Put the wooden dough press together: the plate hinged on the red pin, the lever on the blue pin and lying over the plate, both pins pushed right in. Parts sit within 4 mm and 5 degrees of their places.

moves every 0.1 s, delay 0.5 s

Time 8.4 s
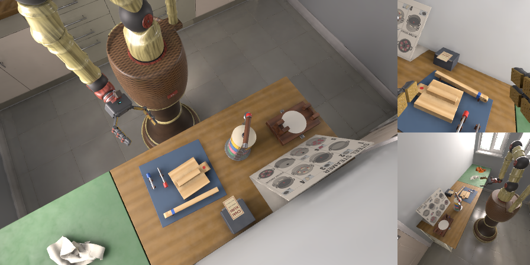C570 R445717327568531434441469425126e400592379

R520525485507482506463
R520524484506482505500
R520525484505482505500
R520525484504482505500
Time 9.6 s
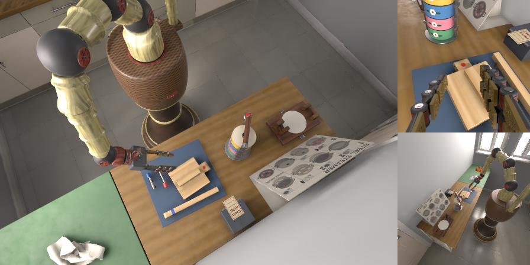C570 R469751305580559507517489402050e419612343

R513515491499489506500
R508509494499493504500
R505504498499496502500
R502500499
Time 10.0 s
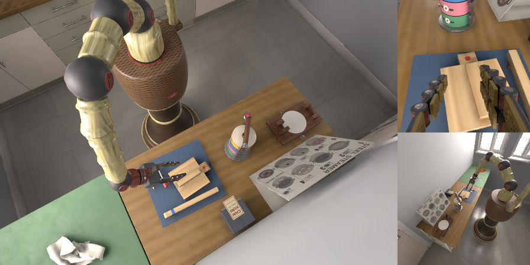C570 R478761298570565530542497409050e431624334

hold
hold
hold
hold
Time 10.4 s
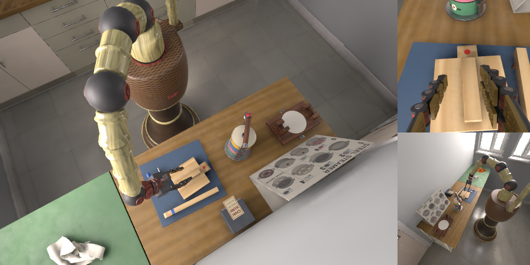C570 R483767295560570539555500416050e439632329

hold
R500497503
hold
R501497503
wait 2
R503503501
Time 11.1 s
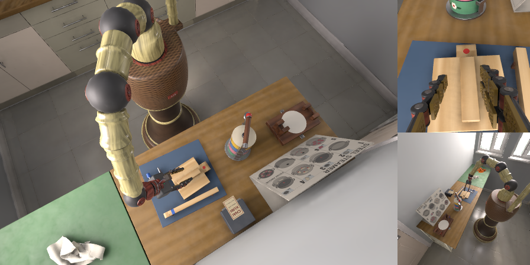C570 R483768294559571539555500417050e440633329

R506508500500499500500
R509514501
R511517501
R511517503
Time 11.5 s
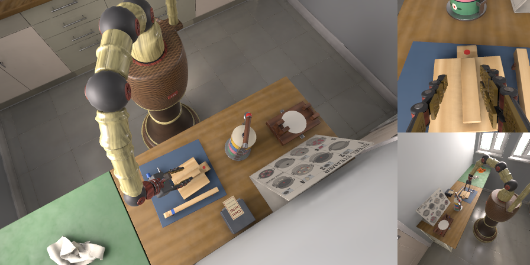C570 R484767295559571539555500417050e440632329

R509515505
R506511505
R503507504
R502502502
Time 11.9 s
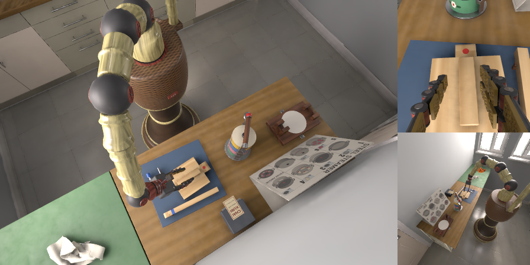C570 R485771294559570540556500417050e442636328

R501500502
hold
R500498502500500500460
R500498502500500500460
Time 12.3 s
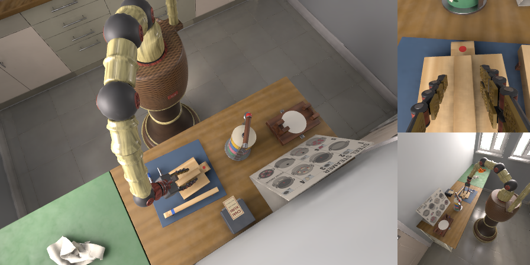C570 R489778295559570540556500417050e444641327

R500498501500500500460
hold
hold
R500498502499500500460
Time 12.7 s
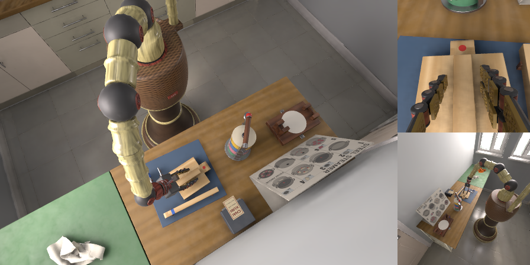C570 R490779296559570540556500417050e444642327

R500498502499500500460
R500498502500500500465
hold
hold
hold
